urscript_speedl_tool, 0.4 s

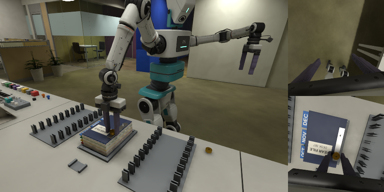R -140 414 584, 0 100 -1, 91 -1 -41, 39. L 686 211 1000, 0 100 0, -14 0 -99, 128. Base. Camera 512, 0 38 93, 100 -1 0

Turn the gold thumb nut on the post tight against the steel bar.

speedl(in_tool([0.000, 0.001, 0.000, 0.00, 0.01, -0.98]), a=5) # right
rq_move(178) # right
speedl(in_tool([0.000, 0.000, 0.000, 0.00, 0.00, 0.00]), a=5) # left
rq_move(0) # left
set_base([0.000, 0.000, 0.000])
